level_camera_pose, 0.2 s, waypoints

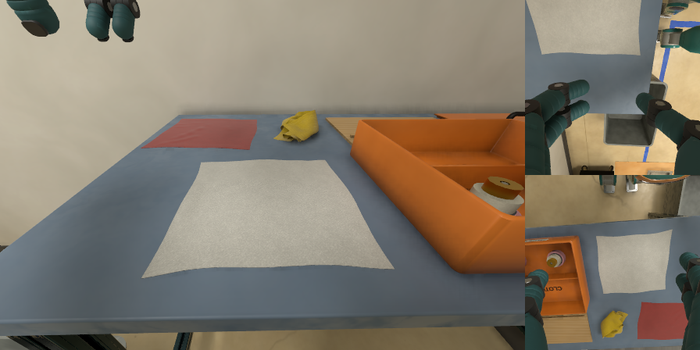R 83 -144 96, 0 100 0, -100 0 0, 126, tips 0 -75 146, 12 74 147, -12 74 147. L -135 -26 183, 0 100 1, -2 1 -100, 46, tips 0 32 146, 12 -31 147, -12 -31 146. Base. Head 0 32. Camera 199, 0 53 85, 100 0 0
R521464274500600500400500500126t500500500i500500500m500500500 L466494296500600501498501400046t500500500i500500500m500500500 B500500500 E500500

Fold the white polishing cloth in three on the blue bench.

R521464274500600500400500501123t500507500i500493500m500493500 L466494296500600501498501400040t500495500i500505500m500505500 E501500
